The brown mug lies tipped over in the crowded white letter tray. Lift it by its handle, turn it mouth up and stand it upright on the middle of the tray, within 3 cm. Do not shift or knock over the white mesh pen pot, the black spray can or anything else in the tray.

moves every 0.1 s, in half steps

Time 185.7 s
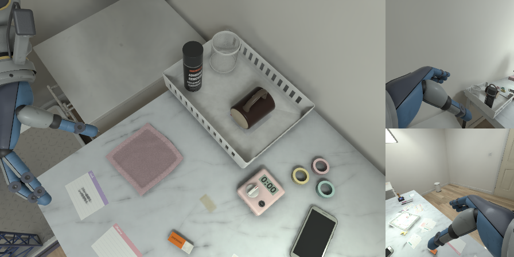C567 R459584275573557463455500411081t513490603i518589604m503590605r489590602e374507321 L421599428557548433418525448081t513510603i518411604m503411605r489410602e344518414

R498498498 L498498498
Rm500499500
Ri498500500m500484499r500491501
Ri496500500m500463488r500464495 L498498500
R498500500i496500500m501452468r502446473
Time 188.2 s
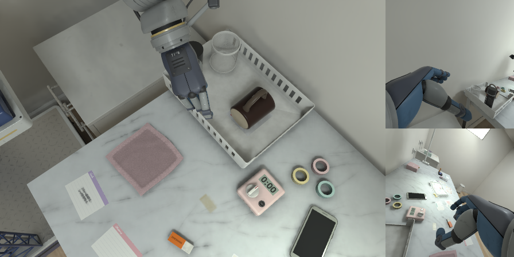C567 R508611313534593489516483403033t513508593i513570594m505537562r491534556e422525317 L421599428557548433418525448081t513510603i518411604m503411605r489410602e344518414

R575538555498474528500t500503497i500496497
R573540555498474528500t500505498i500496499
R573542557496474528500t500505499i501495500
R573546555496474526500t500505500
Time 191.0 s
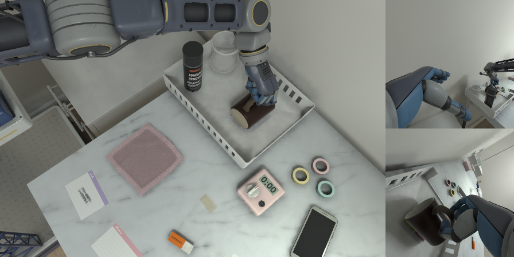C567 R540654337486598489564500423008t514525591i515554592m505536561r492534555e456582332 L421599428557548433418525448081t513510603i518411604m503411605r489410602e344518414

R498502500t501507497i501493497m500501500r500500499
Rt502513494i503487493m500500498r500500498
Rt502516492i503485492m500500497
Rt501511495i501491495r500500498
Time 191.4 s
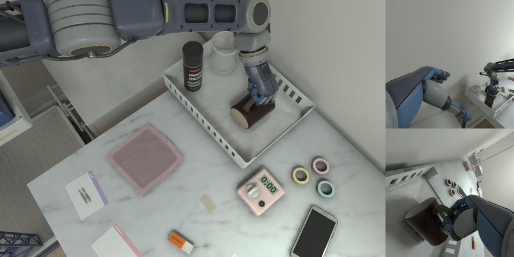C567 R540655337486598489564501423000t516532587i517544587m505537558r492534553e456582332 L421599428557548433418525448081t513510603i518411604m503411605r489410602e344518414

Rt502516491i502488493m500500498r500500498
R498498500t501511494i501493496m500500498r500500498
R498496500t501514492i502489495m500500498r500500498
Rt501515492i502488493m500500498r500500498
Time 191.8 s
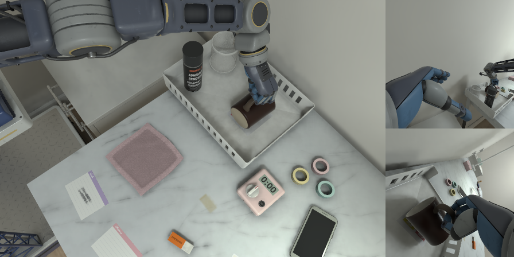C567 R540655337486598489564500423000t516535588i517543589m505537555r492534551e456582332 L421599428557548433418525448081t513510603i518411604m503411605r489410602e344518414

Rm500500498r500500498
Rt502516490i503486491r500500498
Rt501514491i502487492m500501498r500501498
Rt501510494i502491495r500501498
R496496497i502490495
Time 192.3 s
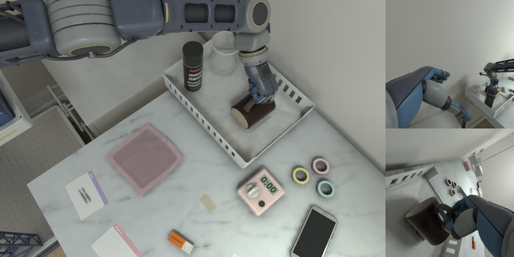C567 R540655337486598489564501423000t515535589i516543590m505538553r492535548e456582332 L421599428557548433418525448081t513510603i518411604m503411605r489410602e344518414

R496494497r500501499
hold
Rt501512493i502490494r500501499
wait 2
R496496497503500496500
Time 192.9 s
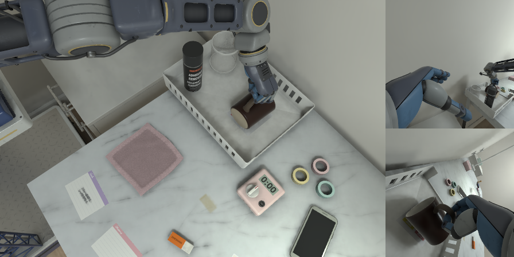C567 R539654337486598489564501423000t515535590i516543591m505538552r492536547e456581331 L421599428557548433418525448081t513510603i518411604m503411605r489410602e344518414

R493494495507500491500i502489493
R489492490512502486500
R488490488517500480500
R487484490520500474500
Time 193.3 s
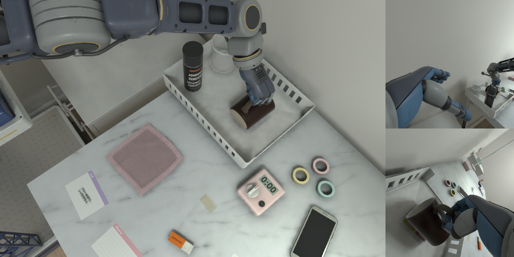C567 R538653336496600497564500423000t515535590i516542591m505538552r492536547e454572325 L422599428557548433418525448081t513510603i518411604m503411605r489410602e344518414

R485478492522498471500t501514491i502488492
R486468498520496471500
R490460501520492471500t502516489i503486490
R492456503521490469500t503519486i504484487
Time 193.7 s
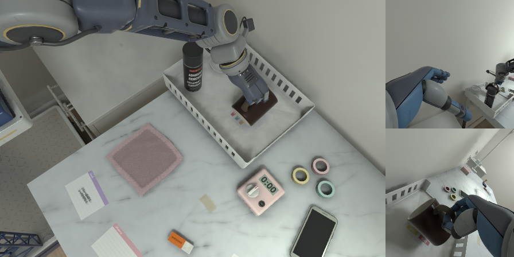C567 R536648336517598513566498425000t515535590i516542591m505538552r492536547e449557318 L421599428557548433418525448081t513510603i518411604m503411605r489410602e344518414

R490456503521490469500t503521484i504482485e471448478
R487458506520488471500t504523481i505480482e473458474
R487464506522488471500t505524479i506478480e478470469
R487476506524488473500i506478479e486486454
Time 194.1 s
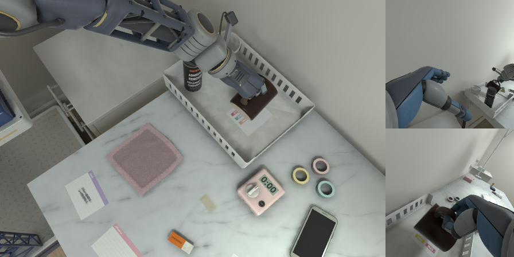C567 R535640338536588529572494430000t515536591i516543591m505538552r492536547e443548313 L422599428557548433418525448081t513510603i518411604m503411605r489410602e344518414

R487488506524488473500i506479480e495508435
R487496506526488475500t504522483i505480483m500499501
R487498508528486476500r500500501
R489504509528486476500t504521484i505481484
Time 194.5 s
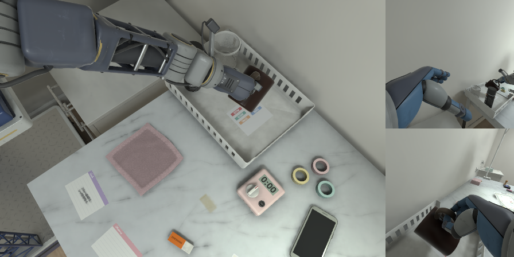C567 R533638340547573549577493436000t515536591i516543592m505538553r492536547e442552297 L421599428557548433418525448081t513510603i518411604m503411605r489410602e344518414

R489512509530486476500t503517488i504485488m500500502
R489516507529486478500t502515489i503486489r500500501
R489520505529486478500t502516488m500500503r500499501
R491522505529486478500t503518487i504484487
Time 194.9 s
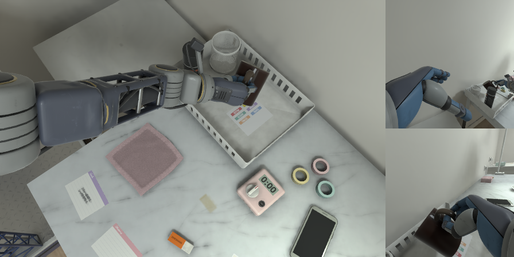C567 R531642342552553567581493442000t515536591i516543592m505538553r492536548e443569279 L421599428557548433418525448081t513510603i518411604m503411605r489410602e344518414

R493522505529488478500
R494514503527488482500
R496508501524490485500
R496504499518492488500t503517488i504485488
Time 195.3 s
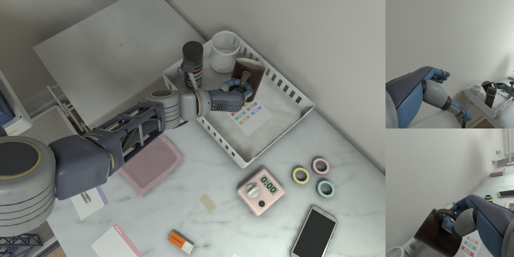C567 R530645343552531580585493448000t515536591i516543592m505538554r492535549e440590268 L422599428557548433418525448081t513510603i518411604m503411605r489410602e344518414

R498502500511494491500r500500501
R498498500507496495500
hold
R498496500502500498500
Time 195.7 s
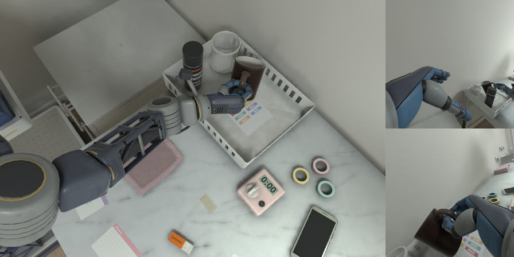C567 R530645344550525583586493450000t515536591i516543592m505538554r492535549e438596265 L422599428557548433418525448081t513510603i518411604m503411605r489410602e344518414

hold
hold
R499506506
R501518518
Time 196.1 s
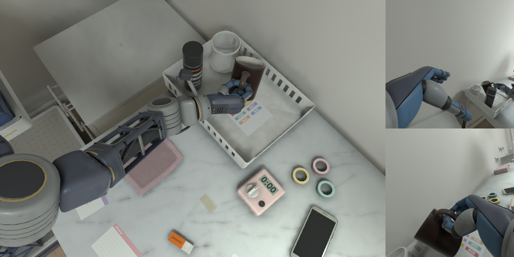C567 R530646344551524583586492450000t515536591i516543592m505538554r492535549e439597265 L422599428557548433418525448081t513510603i518411604m503411605r489410602e344518414

R501528520e508534513
R500530512 Le500500500
R498526502498500502500
R495522491494500503500
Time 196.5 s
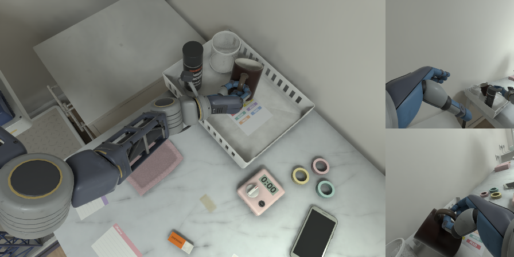C567 R530653347550525583586493450000t515536591i516543592m505538554r492535549e440603268 L422599428557548433418525448081t513510603i518411604m503411605r489410602e344518414

R492512483487502506500
R491512481482502512500
R491510481476502515500
R491514479471502516500t503517487i504484487
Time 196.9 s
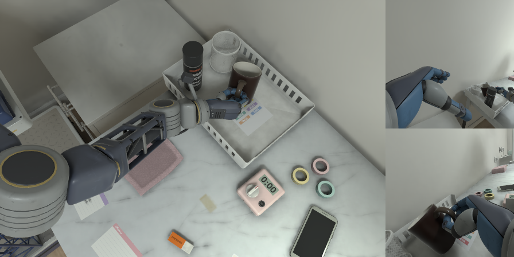C567 R529656343549539578586493450000t515536591i516543592m505537555r492535549e441594269 L421599428557548433418525448081t513510603i518411604m503411605r489410602e344518414

R491514479469502518500t503518487
R493514479469502518500t503518486
R493514481471502516500i504483486
R492514483476504515500
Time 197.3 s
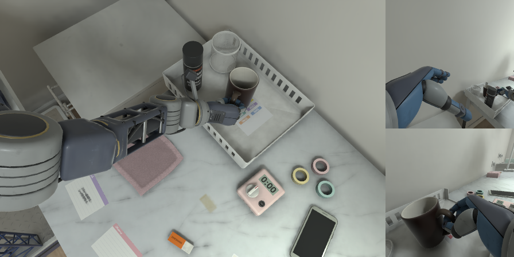C567 R527661338544561566586492450000t515536591i516543592m505537555r492535549e444580276 L422599428557548433418525448081t513510603i518411604m503411605r489410602e344518414

R494512485482502510500
R496510487489500507500r500500499
R495508489t502515489i503486489m500500498r500501498
Rt502512491i503489492
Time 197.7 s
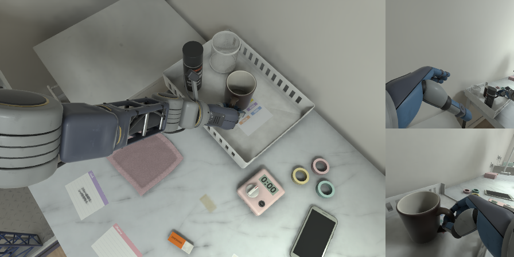C567 R526664335541569560586493450000t515536591i516543592m505537555r492535549e445575281 L422599428557548433418525448081t513510603i518411604m503411605r489410602e344518414

Rt501508493i502492494m500500498r500501498
Rt500505495i501495496m500500498r500501498
Rt500502497i501499498m500500498
Rt500501498i501501499m500501498
